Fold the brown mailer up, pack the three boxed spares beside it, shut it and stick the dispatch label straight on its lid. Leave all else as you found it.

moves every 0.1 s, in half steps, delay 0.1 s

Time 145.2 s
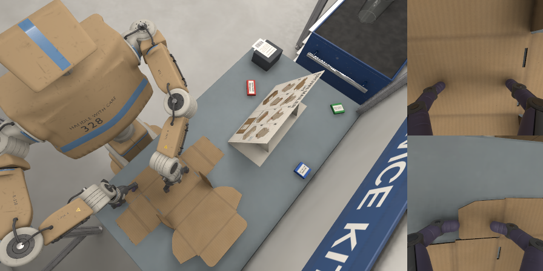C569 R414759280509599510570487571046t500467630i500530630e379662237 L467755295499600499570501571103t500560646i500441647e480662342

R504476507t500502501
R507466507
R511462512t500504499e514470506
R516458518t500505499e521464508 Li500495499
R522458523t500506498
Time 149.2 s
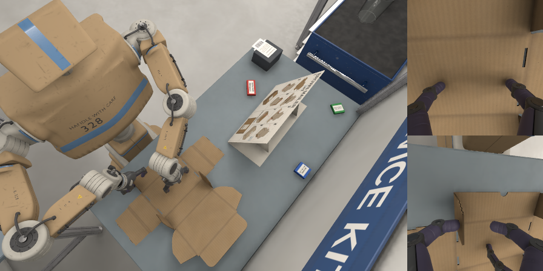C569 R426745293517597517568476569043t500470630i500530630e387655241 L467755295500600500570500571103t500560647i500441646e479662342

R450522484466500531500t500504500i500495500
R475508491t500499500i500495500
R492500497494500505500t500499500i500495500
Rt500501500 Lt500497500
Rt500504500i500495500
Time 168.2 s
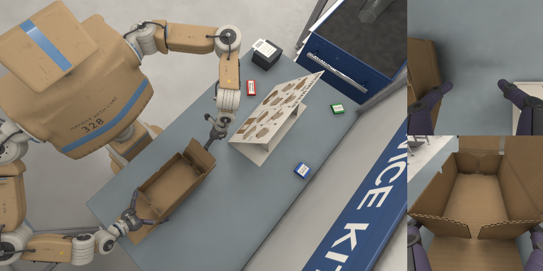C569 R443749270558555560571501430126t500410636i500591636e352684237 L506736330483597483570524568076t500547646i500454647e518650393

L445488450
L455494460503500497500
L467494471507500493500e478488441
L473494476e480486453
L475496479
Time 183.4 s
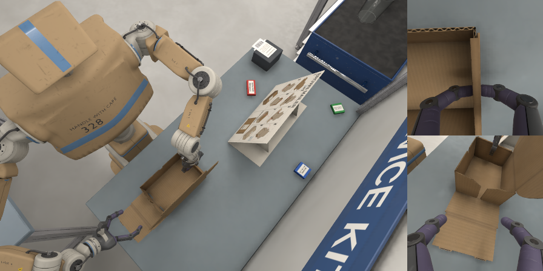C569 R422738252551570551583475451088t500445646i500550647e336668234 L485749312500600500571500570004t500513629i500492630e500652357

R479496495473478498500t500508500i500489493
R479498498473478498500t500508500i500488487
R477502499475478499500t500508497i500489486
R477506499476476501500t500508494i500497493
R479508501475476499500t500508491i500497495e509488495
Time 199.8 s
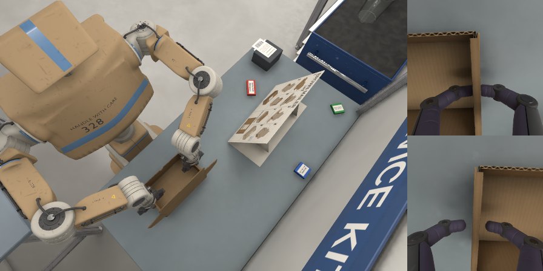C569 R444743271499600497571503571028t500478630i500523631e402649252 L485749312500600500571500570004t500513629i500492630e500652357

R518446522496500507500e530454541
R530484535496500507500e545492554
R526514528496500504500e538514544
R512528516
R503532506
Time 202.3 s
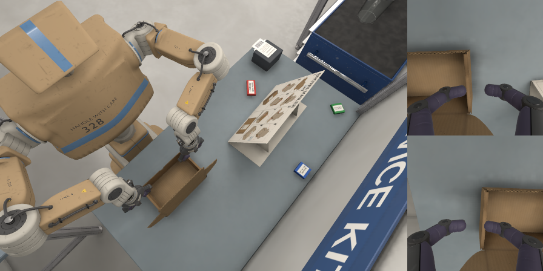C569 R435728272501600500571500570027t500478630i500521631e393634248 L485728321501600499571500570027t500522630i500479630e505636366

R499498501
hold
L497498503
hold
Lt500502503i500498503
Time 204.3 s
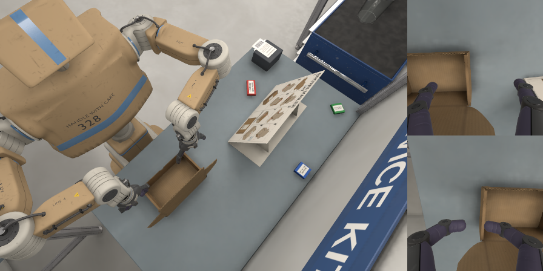C569 R435718272501600500571500570027t500478630i500521631e392635245 L485718321500600500571500570126t500575646i500427646e507636367

R497464503e503482500 L497462503e500474497
R499470501e504474502 L499470501e500470497
R499482501e504482502 L499482501e500480497
hold
hold
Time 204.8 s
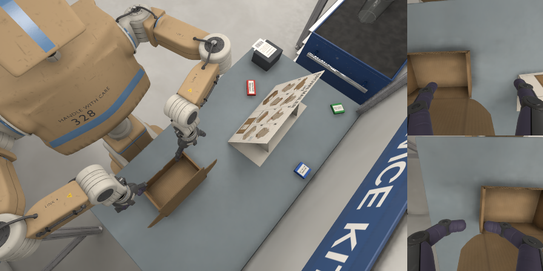C569 R435713272500600500571500570027t500478630i500521631e392631245 L485712321500600500571500570126t500575646i500427646e507631367

hold
hold
R497496503 L533510541503512500500t500496500i500505500e519482535
L568526579506524500500t500487500i500512500e532464566
L583534598506530500500i500512500e533458579
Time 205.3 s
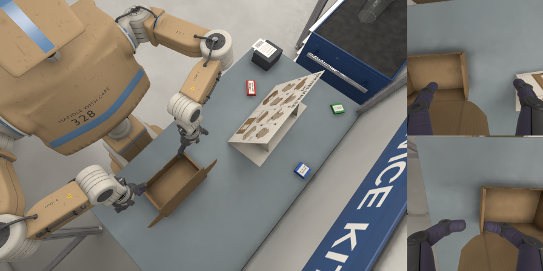C569 R434713272500600500571500570027t500478630i500521631e392631245 L492715329501600502577498564121t500570646i500432647e510627374

L579534599504528502500t500490500i500511500e528476577
L576534602507528502500t500493500i500511500
L574530600507528502500t500495500i500512500
L573526599507528502500t500495500i500512500
L576522604507530502500t500494500i500505500
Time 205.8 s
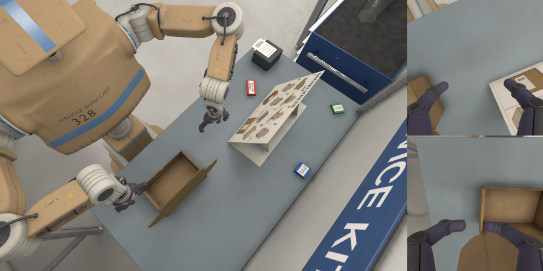C569 R435712272500600500571500570027t500478630i500521631e392631245 L513725356500600507591497541090t500556646i500450647e518627396

L574518603507530502500t500493500i500505500
L574514600506528500500t500492500
L574512600506528500500t500501500i500506500e500520568
L574508600507528502500t500490500i500523497
L576506602508530503500t500498500i500501500
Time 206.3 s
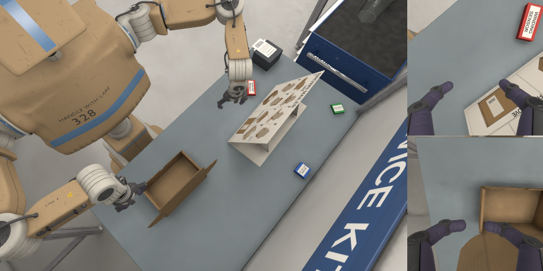C569 R435712272500600500571500570027t500478630i500521631e392631245 L532729380499599512598498519078t500550646i500456647e518630413

L577502600507530502500t500496500i500496500e494516541
L577498600506524500500
L579494602506520500500i500494500
L580488598504512499500
L575486592e503518497
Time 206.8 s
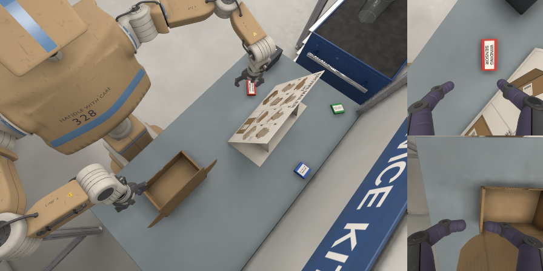C569 R435712272500600500571500570027t500478630i500521631e392631245 L555730410499599517600501497073t500546646i500456646e517634425

L546488555
L515494519
hold
hold
hold
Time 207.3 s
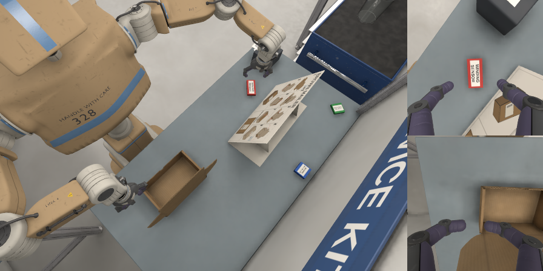C569 R435712272500600500571500570027t500478630i500521631e392631244 L562729417500599517600500496074t500546646i500455646e517636425

L497496500
L496496498
L494494497
L494494497
hold
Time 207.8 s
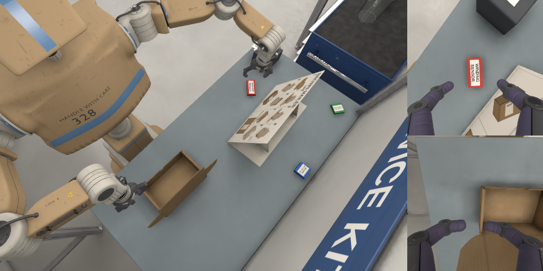C569 R435712272500600500571500570027t500478630i500521631e392631244 L562729417501598517600500496074t500546646i500455646e517635425

hold
L494536500t500498500i500503500
L496576501t500495500i500505500e507556475
L497594503e504574469
L496590504t500499500i500502500
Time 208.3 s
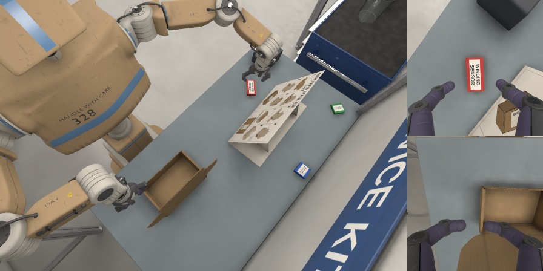C569 R435712272500600500571500570027t500478630i500521631e392631245 L562742417500598518600501496066t500542646i500459646e518645421

L494568503t500495499i500508499
L494542500t500498500i500503500
L496524498t500494499i500508499
L496512498t500495500i500505501
L496504501t500495500
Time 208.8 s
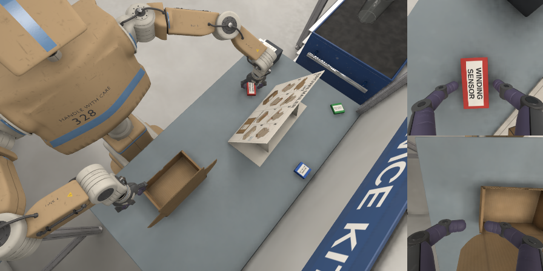C569 R435712272500600500571500570027t500478630i500521631e392631244 L561754417500599517600500496056t500537646i500465646e517653417

Lt500495500i500504500
Lt500495500i500505500
Lt500495500i500505500
Lt500495500i500505500
Lt500499500i500501500
Lt500496499i500507498
L496494498t500493498i500512497
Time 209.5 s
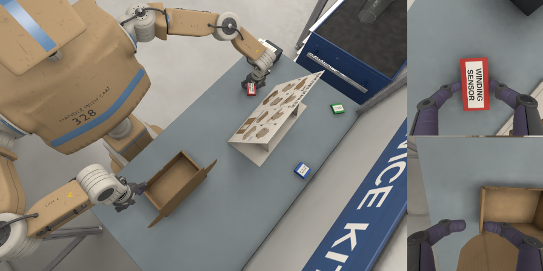C569 R435712272500600500571500570027t500478630i500521631e392631244 L561755417500599517600500496042t500530646i500471647e517654417

L496484498t500490498i500515496
L494470500
L494442503t500489497i500515496
L496426501
L496446501
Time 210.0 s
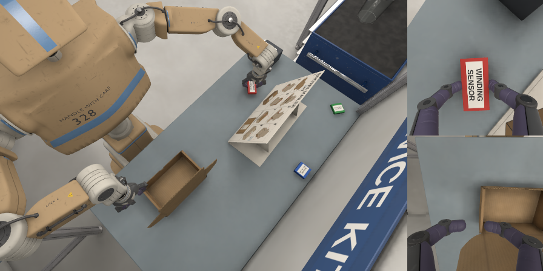C569 R435712272500600500571500570027t500478630i500521631e392631244 L561747417501599517600500496040t500529646i500472646e517646422

L494476500501498501500
hold
hold
L486492485497524503500
L476486468496550504500
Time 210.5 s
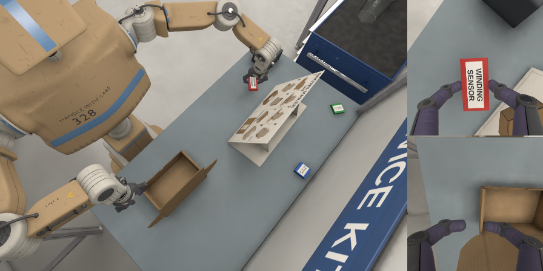C569 R435712272500600500571500570027t500478630i500521631e392631244 L561743417500598517600501495040t500528646i500472646e517645423

L470482459493560504500
L470482459493560504500
L472484464493558504500
L473484462494560503500
L473484462496560501500
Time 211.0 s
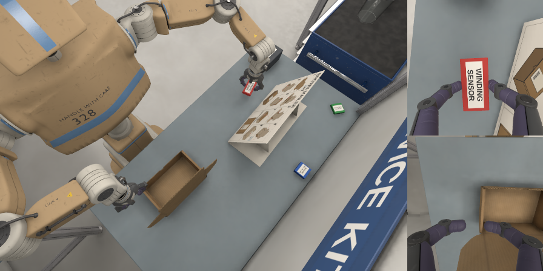C569 R435712272500600500571500570027t500478630i500521631e392631244 L555739407504599511586502448040t500528646i500472646e516641428

L472484461496560501500
L470484462496558501500
L470484459496560501500
L472484461496560498500
L473484462497560497500
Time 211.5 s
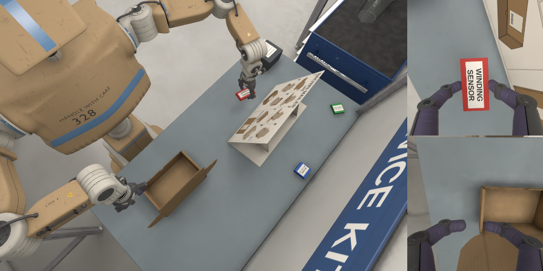C569 R435712272500600500571500570027t500478630i500521631e392631245 L548736396508600503540500408039t500528646i500472646e515638432

L473484462497558497500
L473484462497558497500
L473484462499558496500
L473484462500558494500
L472484461499560493500
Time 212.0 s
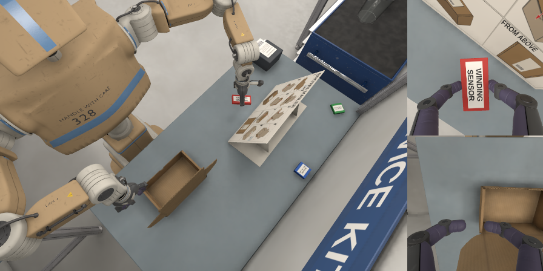C569 R435712272500600500571500570027t500478630i500521631e392631245 L542733386512599497492498400039t500528646i500472646e515637432

L472484461499556493500
L472484461500544494500
L473484459500528497500
L473484459
L474486464500504500500
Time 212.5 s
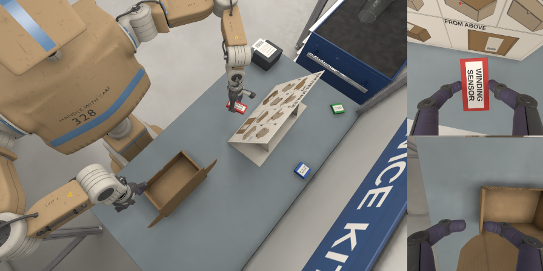C569 R435712272500600500571500570027t500478630i500521631e392631245 L535729375515599491449500414039t500528646i500472646e516635427

L484490480
L492494491
hold
hold
B500500499
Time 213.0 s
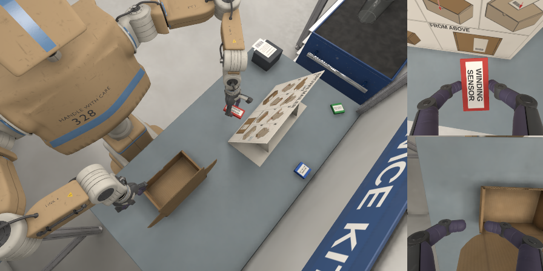C569 R435712272500600500571500570027t500478630i500521631e392631245 L533728371514599491448500414039t500528646i500472646e517635425

B498501490
B495502473
B491503456
B489503444
B488503441
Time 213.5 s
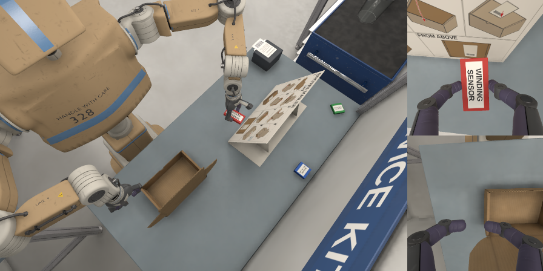C569 R427712271500600500576500565027t500478630i500521631e382631247 L532728362514599490442500419039t500528646i500472646e521635417

B489504442
B491503453
B493502467
hold
hold
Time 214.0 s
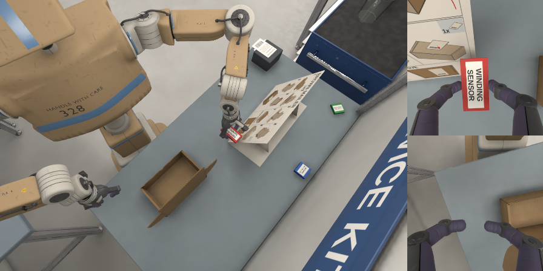C569 R408712272500600500587500549027t500478630i500521631e359631256 L528728342512599488428500431039t500528646i500472646e527635398

L497496501
hold
hold
L447498479
L399500454
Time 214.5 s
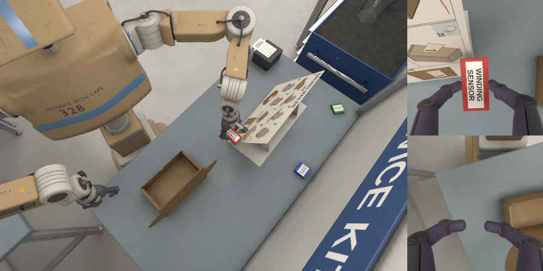C569 R408712272500600500587500549027t500478630i500521631e359631256 L527728341512599488428500430039t500528646i500472646e527635395

L378498443
L381494442
L381488442e461490381
L387480443e447484382
L388482437500498500500e434480383
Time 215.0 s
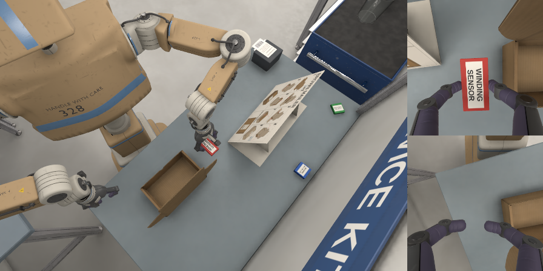C569 R408712272500600500587500549027t500478630i500521631e360631256 L496727326512599488428500431039t500528646i500472646e518633365

L391490425e418478385
L399502416e411492397
L411508409
L425514401
L439516401
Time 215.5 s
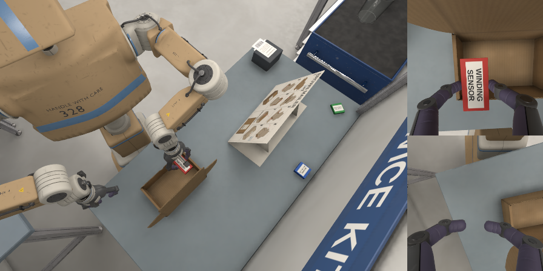C569 R407712272500600500587500549027t500478630i500521631e359631256 L470727304512599489429501430039t500528646i500472646e494632339

L465512436
L488502478
hold
hold
hold
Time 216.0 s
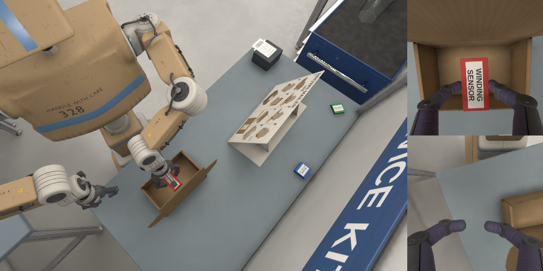C569 R407712272500600500587500549027t500478630i500521631e359631256 L463729292512599488429500430039t500528646i500472646e487635334

L501498503498500499500
L503518499
L508554498
L511580497
L507590500
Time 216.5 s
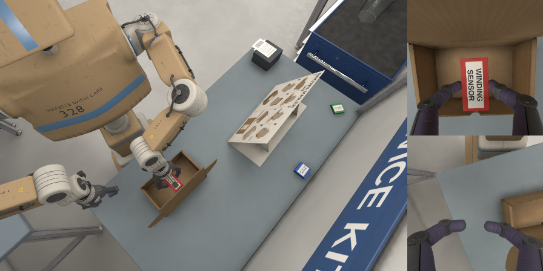C569 R407712272500600500587500549027t500478630i500521631e359631256 L465737292512598488429500430039t500528646i500472646e486642334

L503578502
L501556503
L499532502
L501516503
L500508504t500495499i500508498
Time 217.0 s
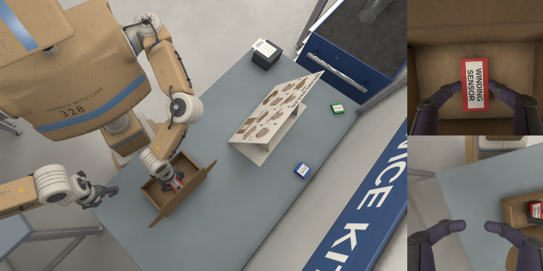C569 R407712272500600500587500549027t500478630i500521631e359631256 L465753291512598488429500430039t500528646i500472646e484652333

Lt500501500i500501500
Lt500502500i500498500
Lt500504500i500496500
Lt500505500i500494500
Lt500505500i500494500
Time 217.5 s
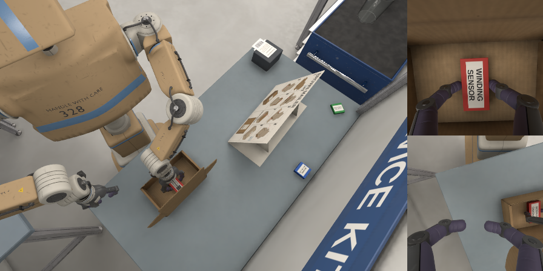C569 R407712272500600500587500549027t500478630i500521631e359631256 L465754291512598487429500430046t500532646i500469646e484652333

Lt500503500i500496500
hold
L499486502
L499466502
L499442502
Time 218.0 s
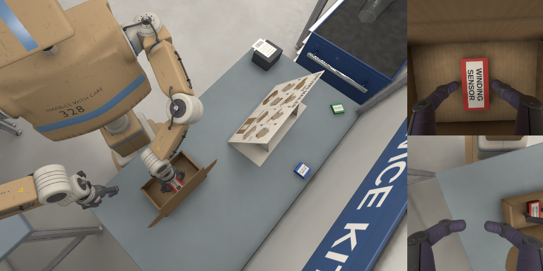C569 R407712272500600500587500549027t500478630i500521631e359631256 L465753291512598487429500430054t500535646i500465646e484650333

L500422504
L496412507
L494412510
L493428507
L497464505
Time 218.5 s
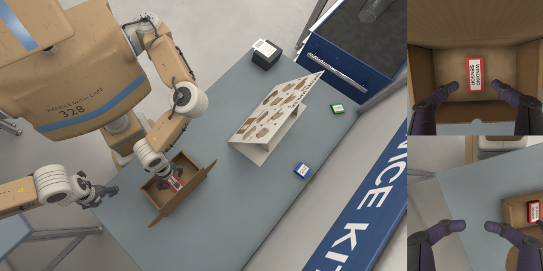C569 R407712272500600500587500549027t500478630i500521631e359631256 L464732292512598487428499430054t500536646i500465646e488636335

hold
hold
hold
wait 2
L500498504
hold
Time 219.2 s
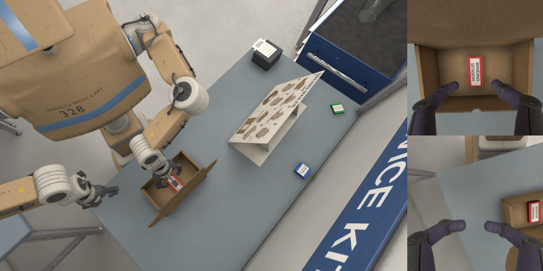C569 R407712272500600500587500549027t500478630i500521631e359631256 L464730293512598487429500430054t500536646i500465646e488635335

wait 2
Rt500498502i500502502
Rt500488510i500513511
Rt500468517i500532517
Rt500457514i500541514
Rt500464507i500536506
Rt500477500i500525500
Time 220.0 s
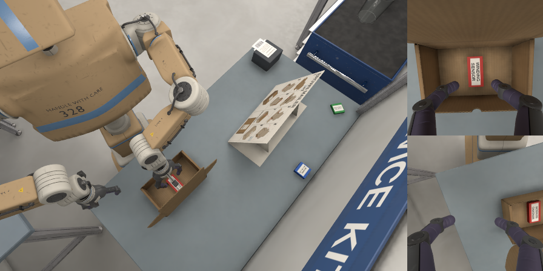C569 R407712272500600500587500549096t500442648i500555648e359631256 L464730293512598487429500430054t500536646i500465646e488635335

Rt500488498i500513498
hold
hold
R457510478497516501500t500512500i500489500e464482489 L518496532
R414520453496530502500t500514500i500488500e430466484 L535494562
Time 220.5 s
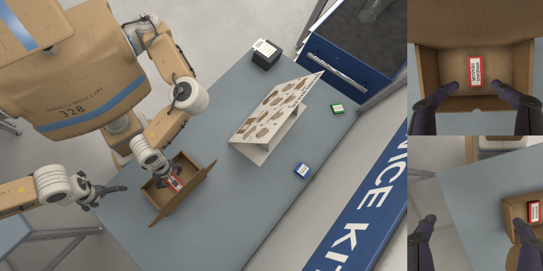C569 R407712272500600500587500549126t500425646i500573646e359631256 L464730293512598487429500430054t500536646i500465646e488635335

R395524442496536502500t500513500i500488500e414462486 L539494574
R397526443496536502500t500508500i500489500e414480491 L535494569
R399526439496536502500t500505500i500489500e411504492 L523494543
R399528439496536502500t500505500i500496500e413518495
R397530438495538504500t500505500i500496500
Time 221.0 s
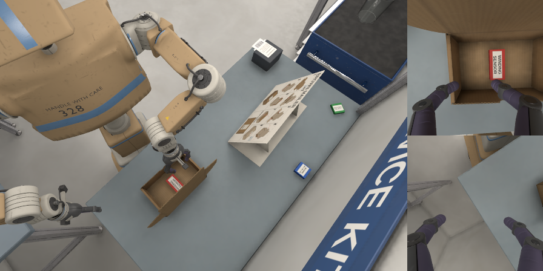C569 R379720255497600496599503517094t500443646i500554647e332627253 L473729308512598487428500430054t500536646i500465646e501633344

R399530442493536503500t500498500i500495500
R397528445493536503500t500509501i500477499
R396524447493536503500t500502500i500499500
R392520447492538502500t500508500i500493500
R395514449493536500500t500499499i500511500
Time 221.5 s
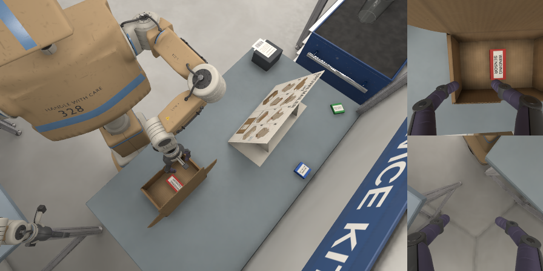C569 R354728240494600494599505486074t500450647i500540647e314632255 L473729307512598487429500430054t500536646i500465646e501633344

R392510449493536500500
R392504449492536502500
R391500451492536502500
R390496450492536502500
R391494451492536502500
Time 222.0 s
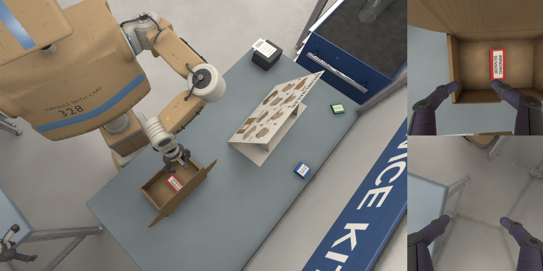C569 R325731226491599491588503453085t500449646i500551647e296636263 L473729307512598487429500430054t500536646i500465646e501633344

R392492449490534501500
R392490449493526500500
R391488448494518501500
R391486448
R399486451
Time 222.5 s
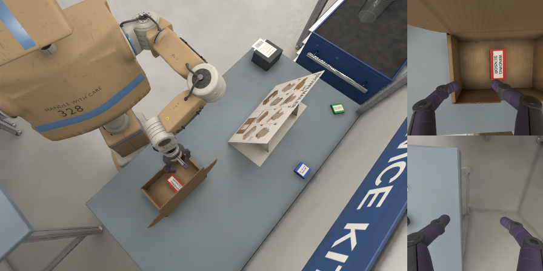C569 R295730212489599488573500432086t500449646i500551647e290638267 L473729307513598487429500430054t500536646i500465646e501633344

R437490468
hold
R503494499 L501498506
hold
hold
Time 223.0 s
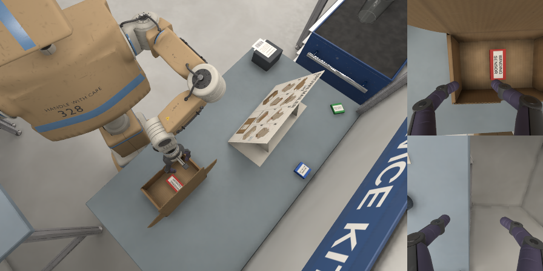C569 R281729204488599488572500431086t500449646i500551647e294640264 L473729307512598487429500430054t500536646i500465646e501633344

hold
hold
R503496507
R505494508
hold
R501496506
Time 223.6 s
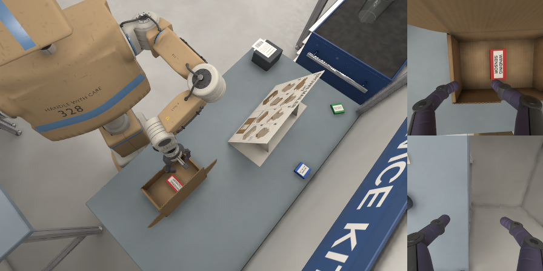C569 R281729204488598487572500431086t500449646i500551647e294640264 L473729308513598487429500430054t500536646i500465646e501633344

L502498501
hold
B500500501
B500501507
B501502516
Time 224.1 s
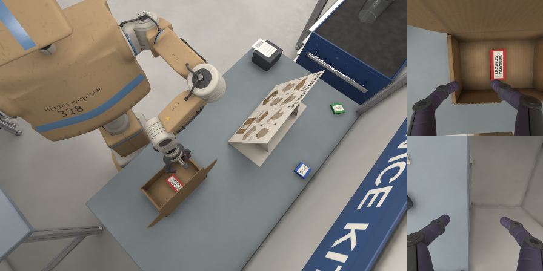C569 R283729204488598487573500432086t500449646i500551647e295640263 L474729308513598488429500429054t500536646i500465646e502633345

B502504524
L502498504 B502505533
B503506540
B504507548
B504508555
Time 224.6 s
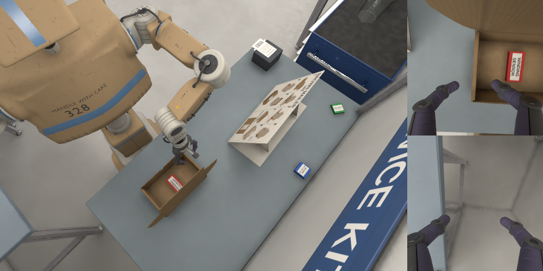C569 R304729193489598486580500440086t500449646i500551647e307640255 L482729318514598489437500422054t500536646i500465646e506633356

B504509562
B504510567
B504511572
B505511577
B505512579
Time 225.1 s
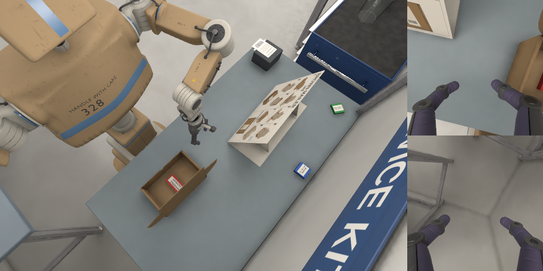C569 R361729177494598484593500464086t500449646i500551647e350640237 L498729346516598493461500408054t500536646i500465646e510633391

B505512580
B505513584
B505513585
B505513585
B505512583
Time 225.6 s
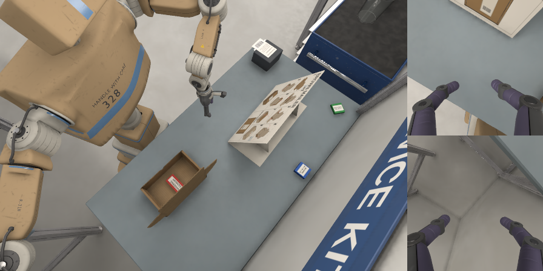C569 R426729179499598483600500494086t500449646i500551647e397640232 L506729381518598498491500400054t500536646i500465646e504633427

B505512582
B505511578
B505511575
B504510570
B504510563
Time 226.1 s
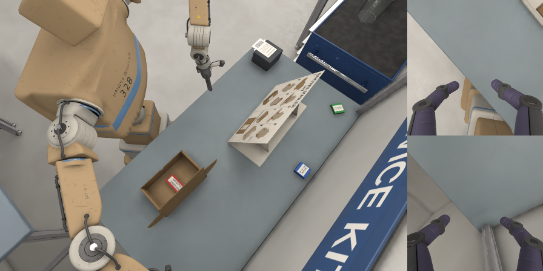C569 R484729197503598483597500522086t500449646i500551647e441640240 L504729414517598503519500402054t500536646i500465646e489633458

B504509558
B503507550
B503506543
B502505535
B502504527
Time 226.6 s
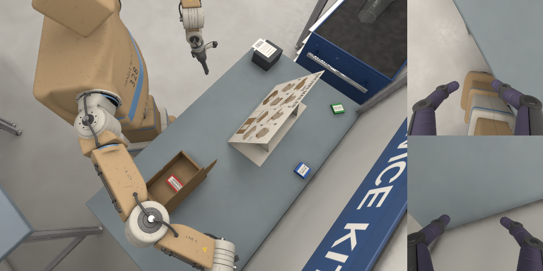C569 R516729217507598484592500539086t500449646i500551647e467640252 L498729434516598506536500407054t500536646i500465646e475633474

B501503519
B501502510
B502501505
B507502508
B514504516
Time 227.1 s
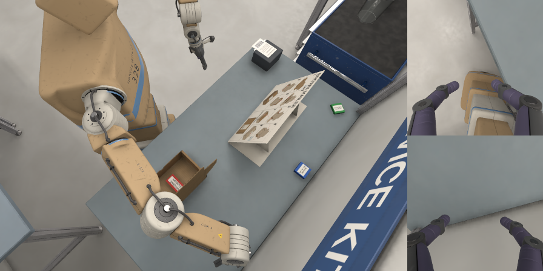C569 R525729223508598484590500544086t500449646i500551647e474640256 L496729439516598507540500409054t500536646i500465646e472633478

B521507525
B528510533
B533512539
B537514545
B540515549
